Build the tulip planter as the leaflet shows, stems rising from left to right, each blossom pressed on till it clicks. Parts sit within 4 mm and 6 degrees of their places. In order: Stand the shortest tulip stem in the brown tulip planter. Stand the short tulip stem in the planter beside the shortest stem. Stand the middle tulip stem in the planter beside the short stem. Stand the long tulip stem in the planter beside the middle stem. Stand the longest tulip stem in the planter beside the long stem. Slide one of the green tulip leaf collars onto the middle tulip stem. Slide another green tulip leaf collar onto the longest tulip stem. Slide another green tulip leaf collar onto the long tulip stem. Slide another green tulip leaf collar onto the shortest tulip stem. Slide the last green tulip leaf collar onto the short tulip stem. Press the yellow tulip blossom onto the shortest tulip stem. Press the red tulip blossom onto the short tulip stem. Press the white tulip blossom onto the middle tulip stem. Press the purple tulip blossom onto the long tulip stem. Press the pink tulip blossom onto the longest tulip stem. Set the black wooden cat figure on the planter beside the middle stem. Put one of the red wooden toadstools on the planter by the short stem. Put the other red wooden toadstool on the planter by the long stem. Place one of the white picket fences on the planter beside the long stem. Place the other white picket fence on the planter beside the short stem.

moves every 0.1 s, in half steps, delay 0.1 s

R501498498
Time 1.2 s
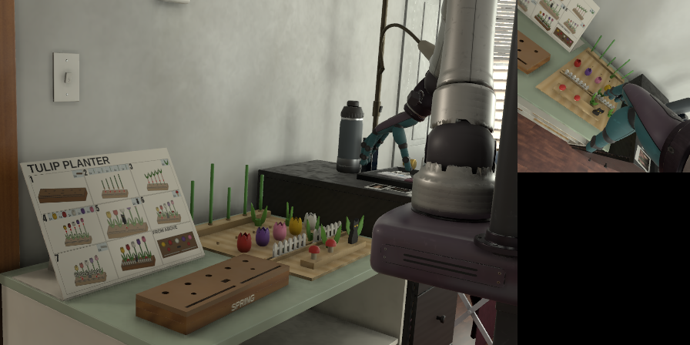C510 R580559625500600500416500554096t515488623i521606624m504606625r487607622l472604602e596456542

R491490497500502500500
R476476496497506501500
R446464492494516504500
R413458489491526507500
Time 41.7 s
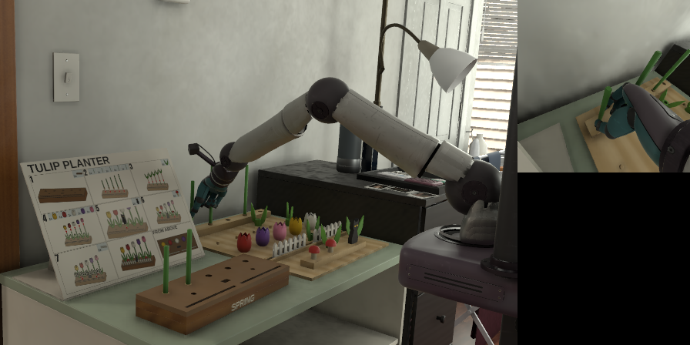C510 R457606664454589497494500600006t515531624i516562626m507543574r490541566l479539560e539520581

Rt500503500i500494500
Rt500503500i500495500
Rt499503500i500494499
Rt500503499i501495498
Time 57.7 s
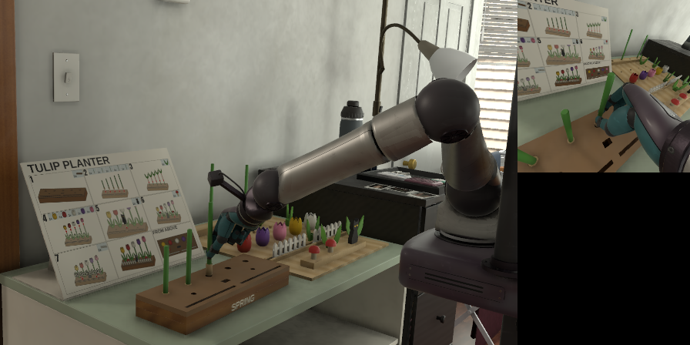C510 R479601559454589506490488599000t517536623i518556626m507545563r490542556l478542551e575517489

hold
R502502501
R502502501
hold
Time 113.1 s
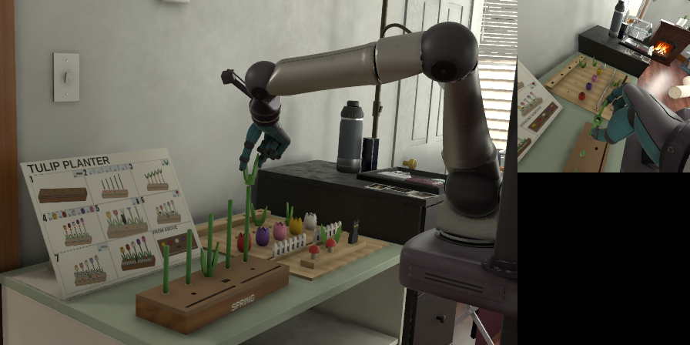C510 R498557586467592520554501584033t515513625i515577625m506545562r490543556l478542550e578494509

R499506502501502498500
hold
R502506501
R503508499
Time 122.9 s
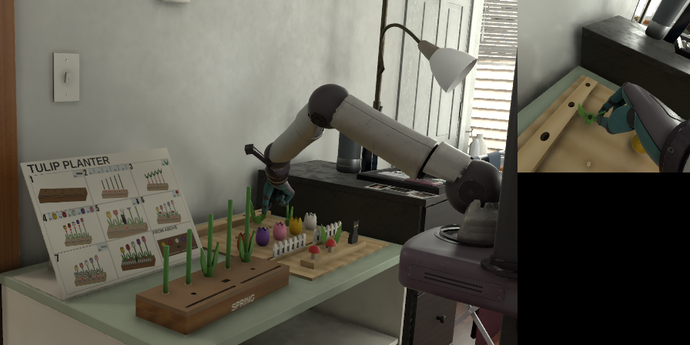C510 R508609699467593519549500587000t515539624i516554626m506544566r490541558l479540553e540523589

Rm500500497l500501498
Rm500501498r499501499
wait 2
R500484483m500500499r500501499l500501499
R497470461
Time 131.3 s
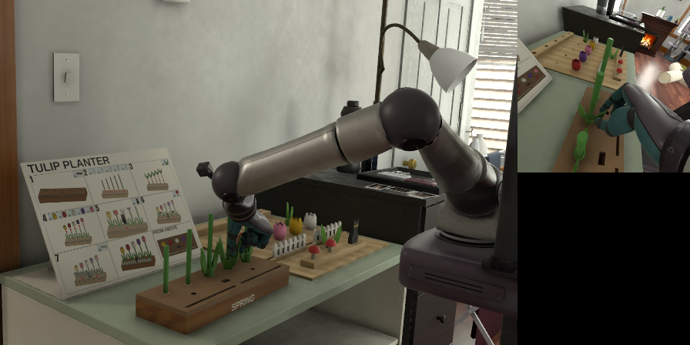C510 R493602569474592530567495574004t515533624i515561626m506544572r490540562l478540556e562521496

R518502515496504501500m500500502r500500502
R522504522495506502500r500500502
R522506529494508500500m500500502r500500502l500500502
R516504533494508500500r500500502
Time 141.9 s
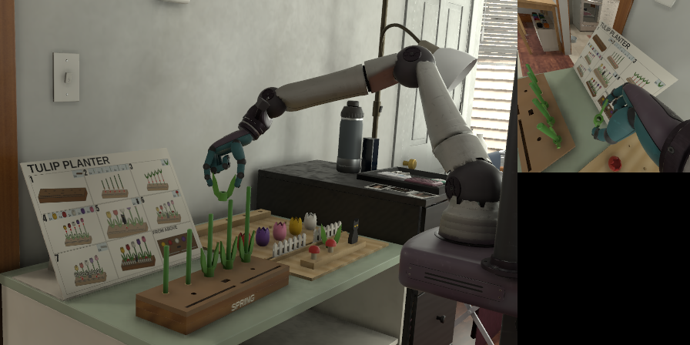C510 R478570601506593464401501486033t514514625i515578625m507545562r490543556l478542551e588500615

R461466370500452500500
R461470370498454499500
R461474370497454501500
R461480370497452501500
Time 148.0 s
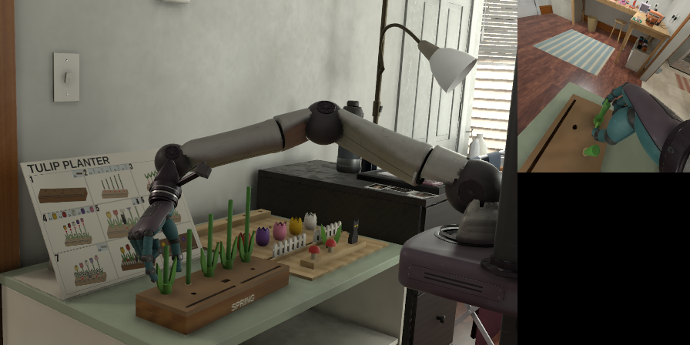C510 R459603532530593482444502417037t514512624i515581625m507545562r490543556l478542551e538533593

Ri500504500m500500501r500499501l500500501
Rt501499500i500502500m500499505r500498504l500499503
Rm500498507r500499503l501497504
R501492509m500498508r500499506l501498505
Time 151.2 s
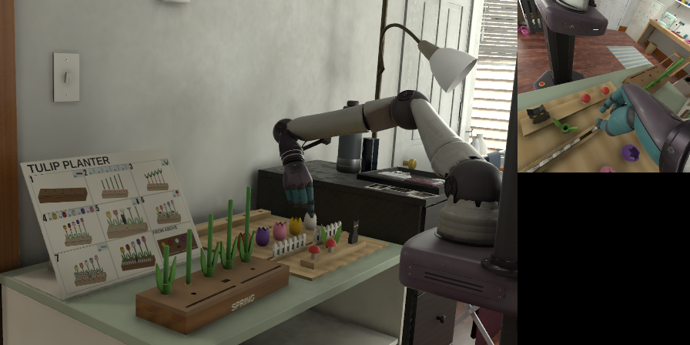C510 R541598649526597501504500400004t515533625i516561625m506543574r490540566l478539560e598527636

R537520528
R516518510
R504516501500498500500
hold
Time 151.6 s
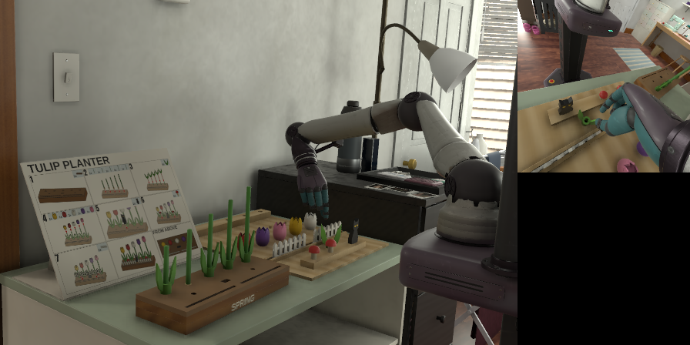C510 R547601654526597502508500400004t515533625i516561625m506543574r490540566l478539560e600528637

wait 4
R501500498
R499500496
hold
hold
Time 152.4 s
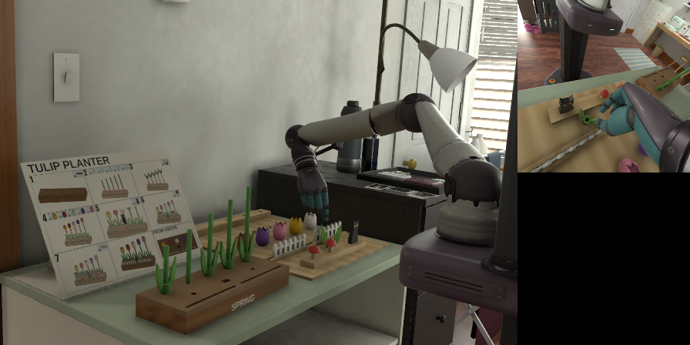C510 R547602654526597502508500400004t515533625i516561625m506543574r490540566l478539560e600528637

hold
hold
R499518497
R498538499
R498554499
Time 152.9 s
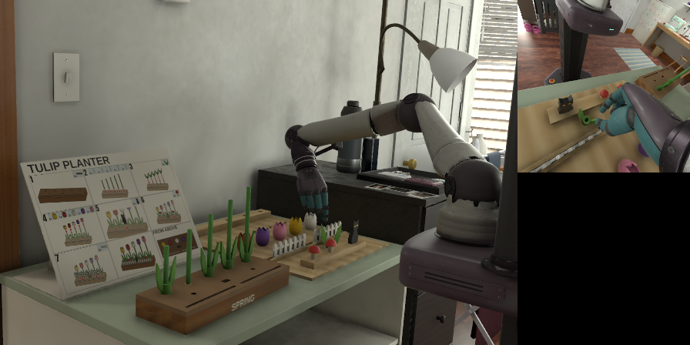C510 R547603654526597502508500400004t515533625i516561625m506543574r490540566l478539560e599529637

R498554499
R499538497
hold
hold
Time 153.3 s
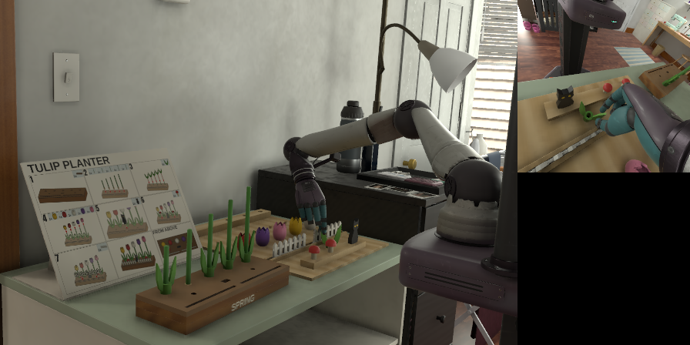C510 R547612654526597502508500400004t515533625i516561625m506543574r490540566l478539560e598533638

hold
Rt500507499i500496500
hold
Rt500506500i500495500
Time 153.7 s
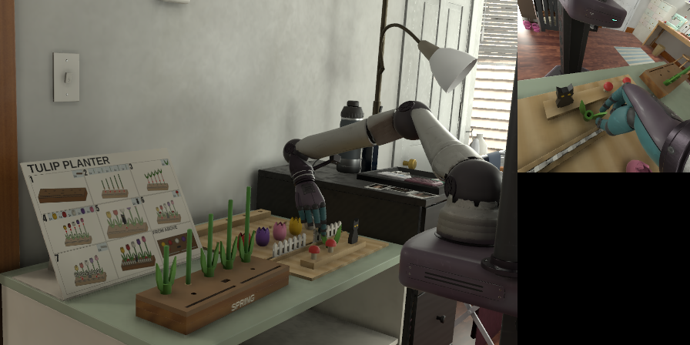C510 R546612654526597502508500400000t515538624i516558625m506543574r490540566l478539560e598533638

Rt500504500i500495500
Rt500501500
Rt501504498i501496498m500500499
Rt501508497i501492497m500500497r500500497l501501498
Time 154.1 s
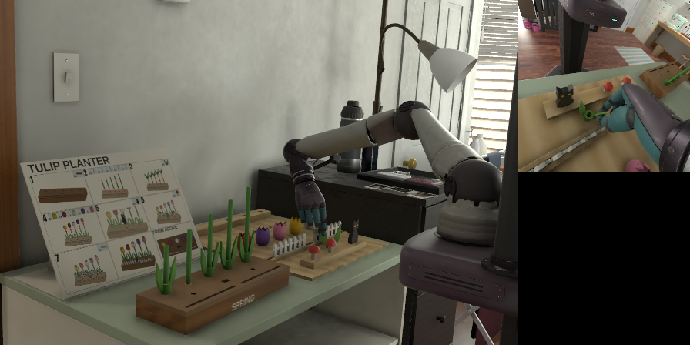C510 R546612654526597502508500400000t515539624i516555625m506543574r490540566l478539560e598533638

Rt502512496i502490496
R503498499t501511496m500500497r500500497l501500497
R503494499t501511496i502489496m500500497r500500497l500500498
R503488499m500500497r500500497l500500498
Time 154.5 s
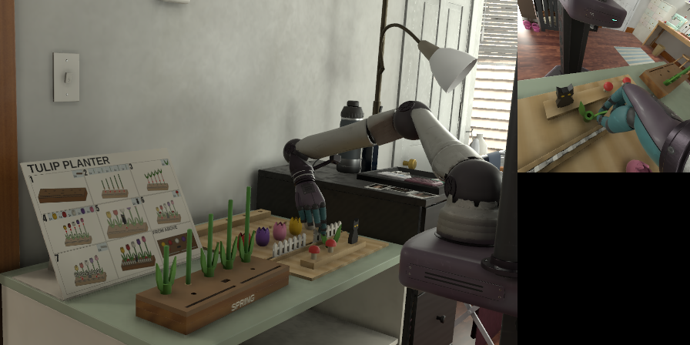C510 R547612654526597502508500400000t515540624i516555625m506543570r490540562l479540556e598533638

R501482498m500500497r500500497l500500498
R501480498
Rm500500497r500501497l501501498
R501492498
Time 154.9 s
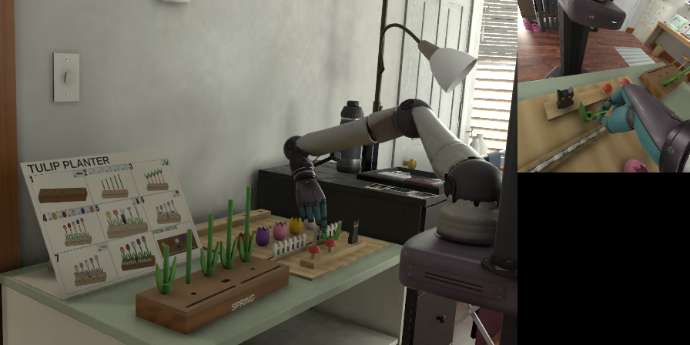C510 R547609654526597502508500400000t515540624i516555625m506544566r490541559l479540554e599531638

Rm500500497r500501498l500501498
hold
Rm500501498r499501498l500500498
hold
R497490490500502500500e504502501
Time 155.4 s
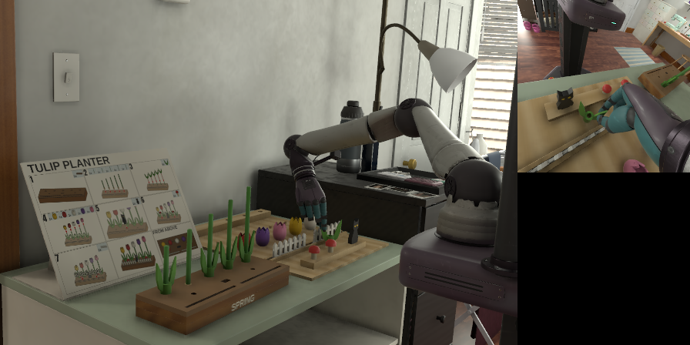C510 R547609654526597502508500400000t515540624i516555625m507545564r490542556l479541551e599531638

R489474477500504500500m500501499r500502499l500501499
R475454455500508500500
R461438431500512500500
R447428409500518500500
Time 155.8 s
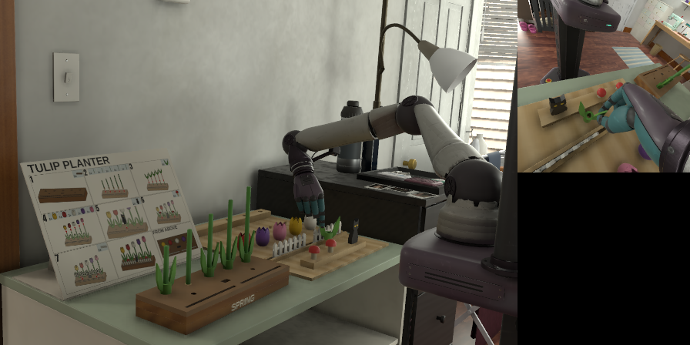C510 R543603648526597501504500400000t515540624i516555625m507545563r490543555l478542551e599528636

R441426397498520499500
R438426392498520499500
R438428392498520499500
R437430389498520499500e486458474
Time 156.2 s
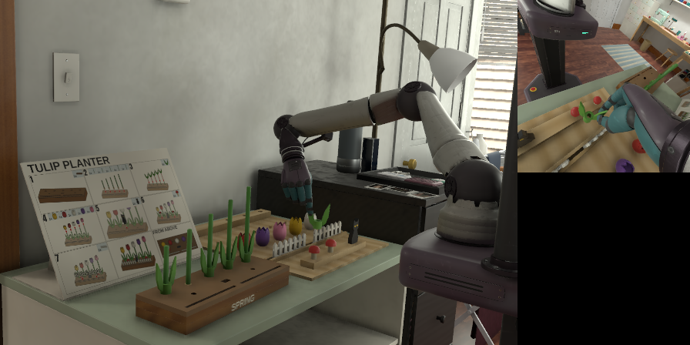C510 R533591630526596498493500400000t515540624i516555625m507546563r490543555l478542551e597518632

R437430389498520499500e484460473
R438432387498520499500e480462472
R438434387498520499500
R436434386497520501500
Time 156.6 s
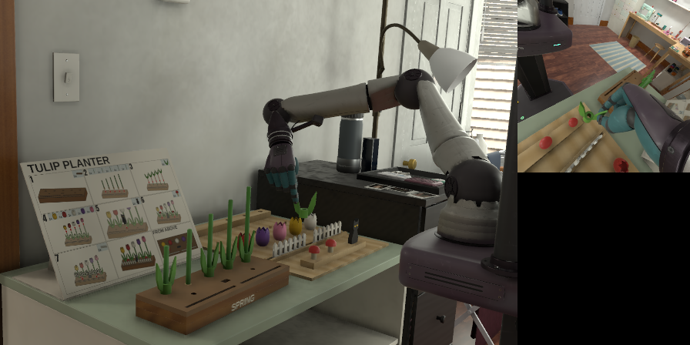C510 R522579611526596494482499402000t515540624i516555625m507546563r490543555l478542551e594511627

R436436386497520501500
R435438388499520502500
R433442388500522500500
R429446388498524499500
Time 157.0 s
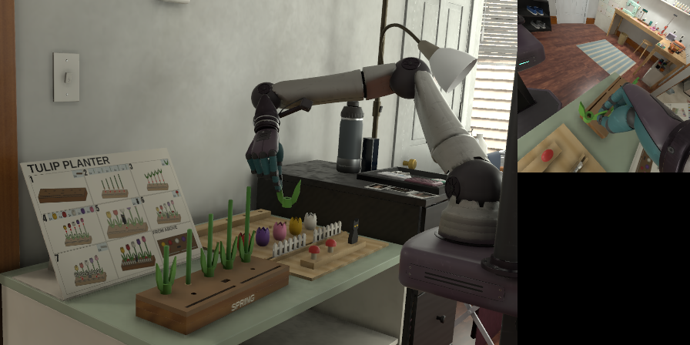C510 R510569592525596491470499405000t515540624i516555625m507546563r490543555l478542551e589505620

R422452390497528501500t502510497
R415462392497530501500
R409472396497534501500
R401486402497536501500
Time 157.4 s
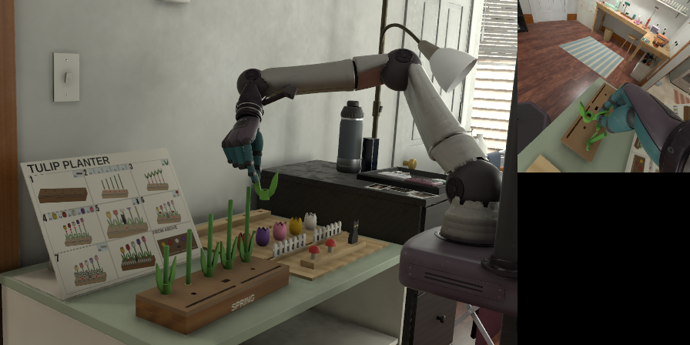C510 R494562571524596485452498412000t515540624i516555625m507546563r490543555l478542551e580501613

R396498411497540501500
R390510415497544503500e435510462
R389520419499546504500e434514460
R398530428499542504500e437516461
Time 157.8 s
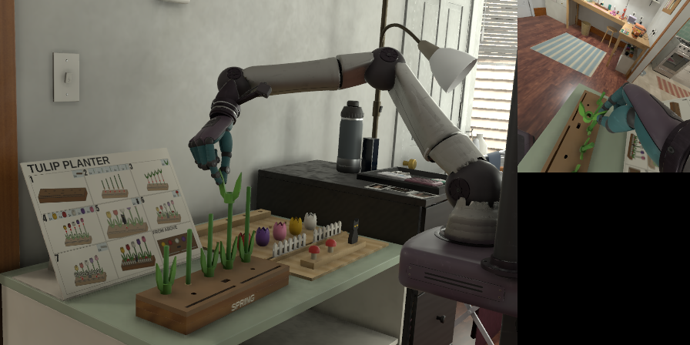C510 R477563558520596479435497424000t515540624i516555625m507546563r490543555l478542551e569502606

R415540441499536502500
R441542462499526502500
R469536481
R489528494
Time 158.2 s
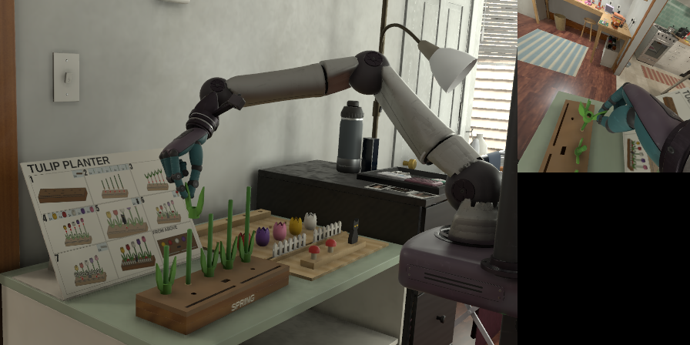C510 R465570550515596475423496437000t515540624i516555625m507546563r490543555l478542551e561505601

R499518502
R504510501
hold
hold
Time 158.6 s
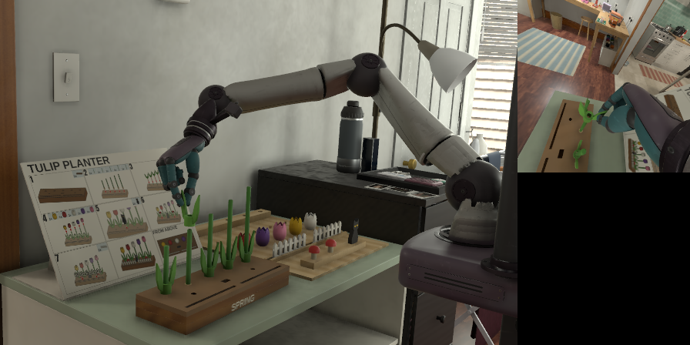C510 R465572550515596476423496437000t515540624i516555625m507546563r490543555l478542551e561506601

R502498501
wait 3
R504498501
R505498504
hold
hold
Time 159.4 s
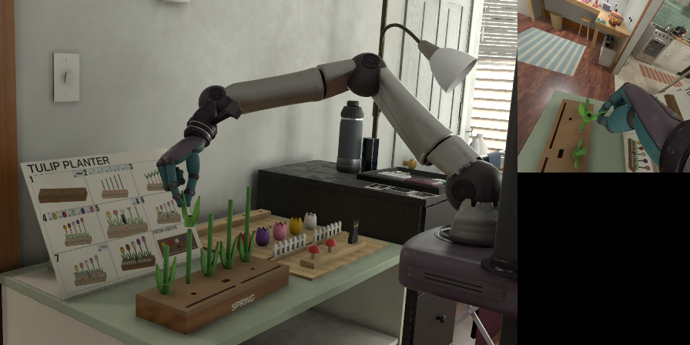C510 R465572550515596476423496437000t515540624i516555625m507546563r490543555l478542551e561506602

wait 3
R504502499
R504504499
hold
R502504501
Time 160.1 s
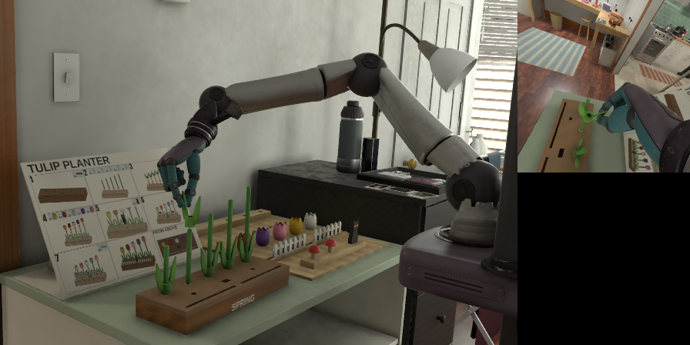C510 R465572550515596476423496437000t515540624i516555625m507546563r490543555l478542551e561506602

R502506501
R503510499
R503512499
R504514499
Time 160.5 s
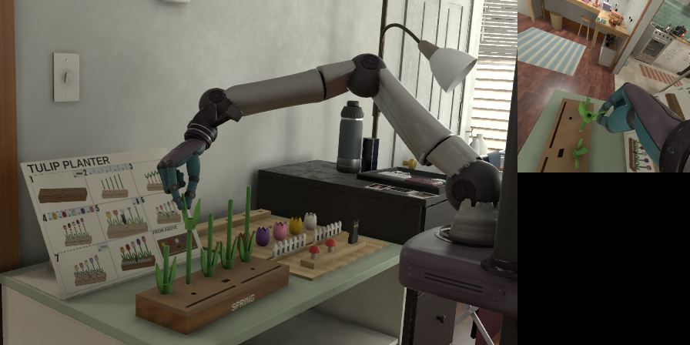C510 R465574550515596476423496437000t515540624i516555625m507546563r490543555l478542551e561506602

R504510501
R504506501
hold
hold
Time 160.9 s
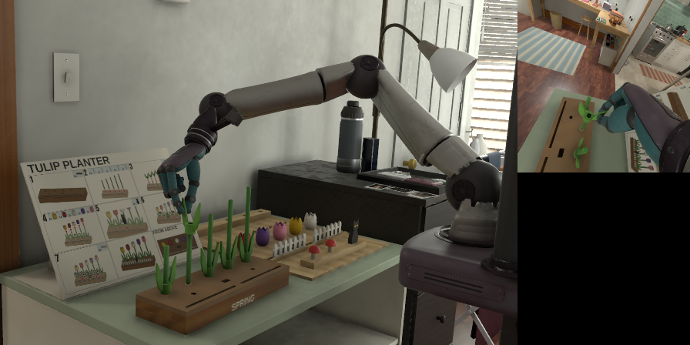C510 R465576550515596476423496437000t515540624i516555625m507546563r490543555l478542551e560507602

hold
R502518501
R502538501
R502566501
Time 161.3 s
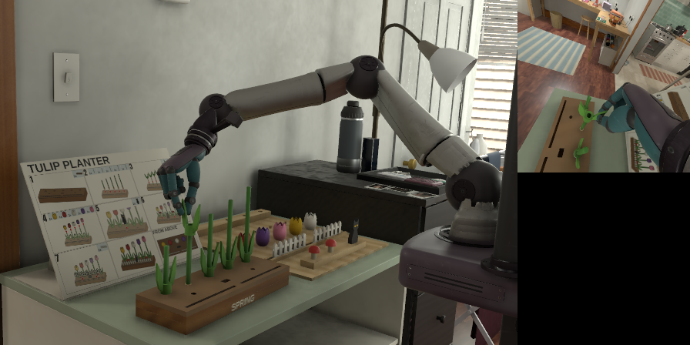C510 R465578550515596476423496437000t515540624i516555625m507546563r490543555l478542551e560508603

R502580501
R503592499
R503592499
R503582499
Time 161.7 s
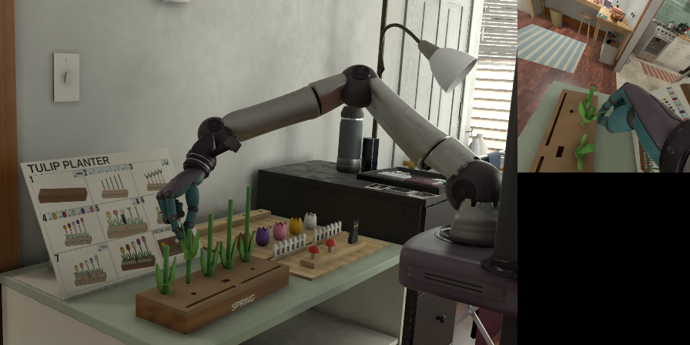C510 R465595550515596475423496437000t515540624i516555625m507546563r490543555l478542551e556514605

R504564501
R504540501
hold
hold
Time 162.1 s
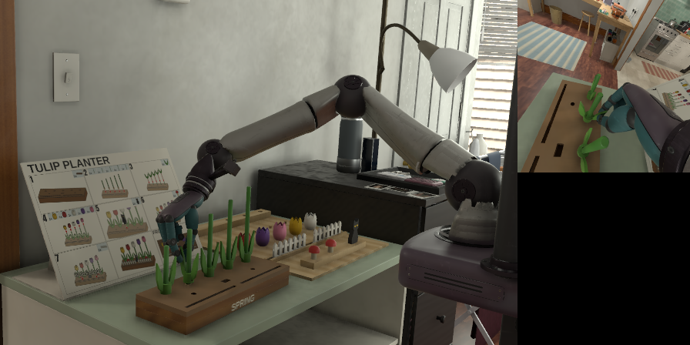C510 R465602550515596476423496437000t515540624i516555625m507546563r490543555l478542551e554519607

hold
Rt503510496
hold
Rt501505498i500495498
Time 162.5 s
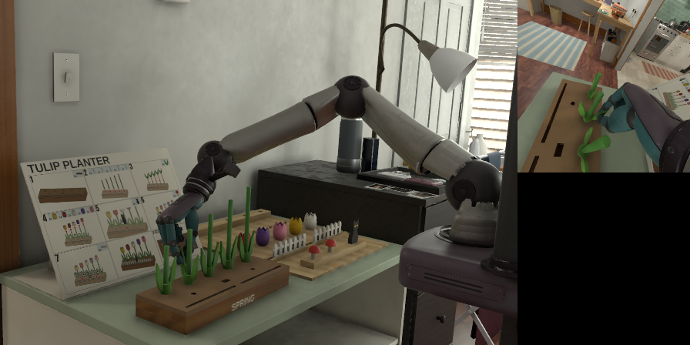C510 R465602550515596476423496437000t516540624i516555625m507546563r490543555l478542551e554519607

Rt499500500i500500501
Rt499498500i500502500
Rt500496500i500504499
Rt500496500i500504499
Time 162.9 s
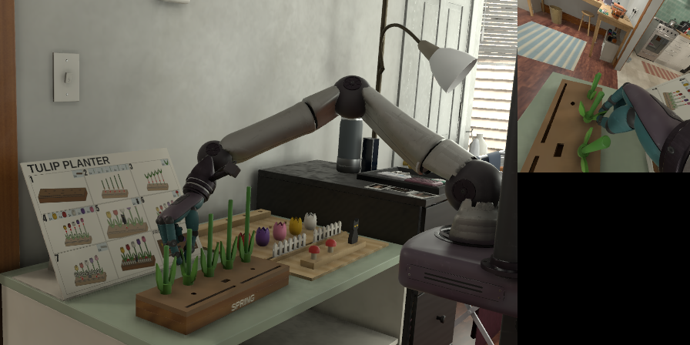C510 R465602550515596476423496437000t515537624i516558625m507545563r490543555l478542551e554519607

hold
Rt500498500i499501500m500498504r500498504l500498504
Rt500498500m500499504l500499503
R499500497m500500505r500498507l501498505
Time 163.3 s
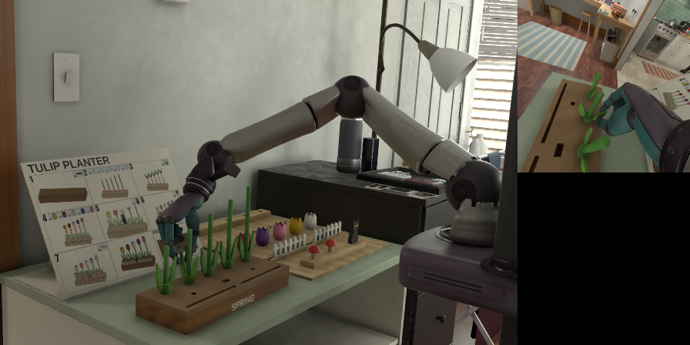C510 R465602550515596476423496437003t515534624i516560625m507544566r490541559l478540554e554519607

R490502492499498497500m500500503r500500504
R482504485498496495500m500498505r500500502l500500502
R476506479496492492500m500498504r500500502l500500502
R478506471496492492500m500499504l500499502
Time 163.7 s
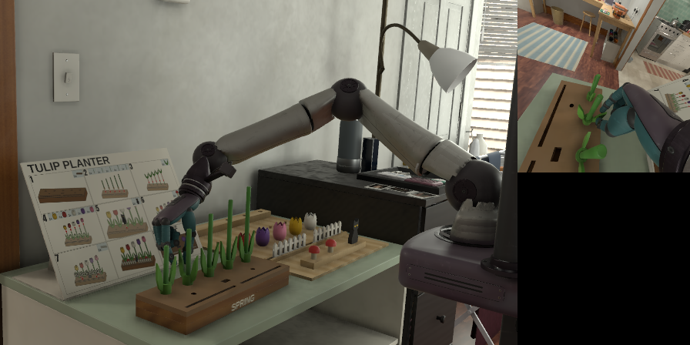C510 R462603548518595475424497435003t515533624i516560625m507542571r490541563l478540557e551521605

R483504464496490492500r500500502l501499503
R492500461496492492500r500500502
R502500465498492493500m499501501
R507498473r500499501
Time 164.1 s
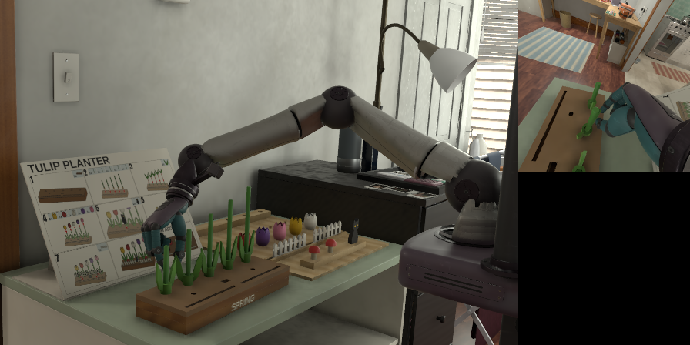C510 R460603542524594474427499431003t515533624i516560625m506542573r490541565l479539559e546525600

R506498483m500501501
hold
hold
hold
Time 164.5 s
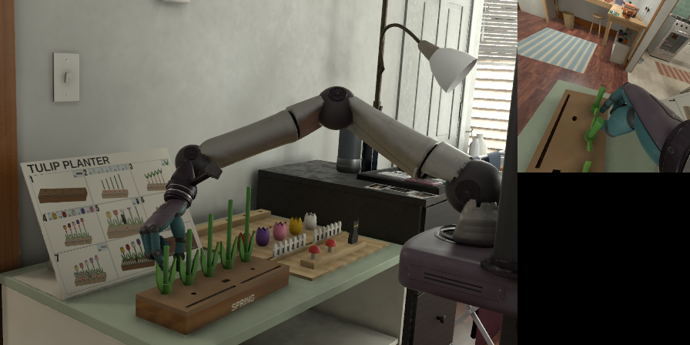C510 R461603540525593474428500431003t515533624i516560625m507543574r490540566l479539560e545525599

R502492518500504500500
R503484539502508501500
R510474574503516503500
R519468598505522504500
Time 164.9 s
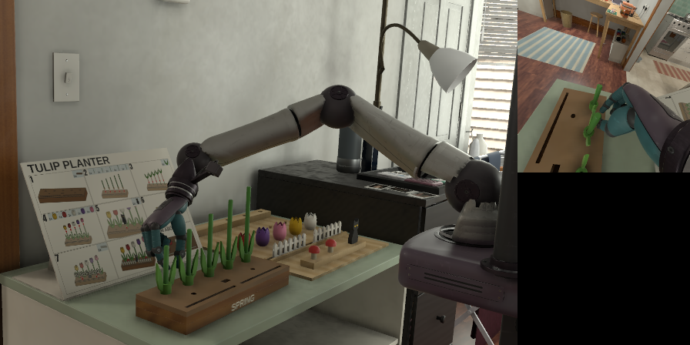C510 R461601547522594474424500435003t515533624i516560625m507543574r490540566l479539560e547523601

R529466616504528506500
R534466622505530504500
R535468623507530505500
R535468623507530505500
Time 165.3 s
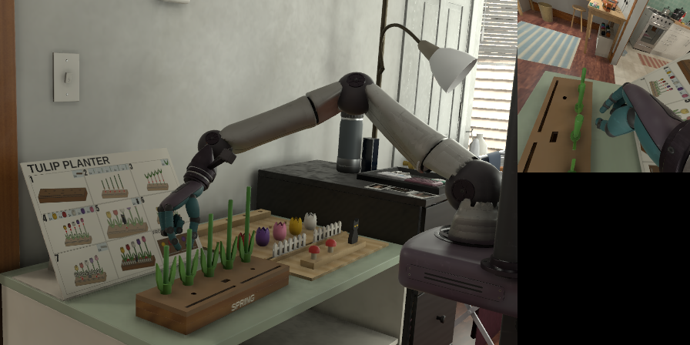C510 R466596567515595474414500449003t515533624i516560625m507543574r490540566l479539560e560515609

R537470623507530505500
R537472625508530503500
R537474625508530503500
R537474625508530503500
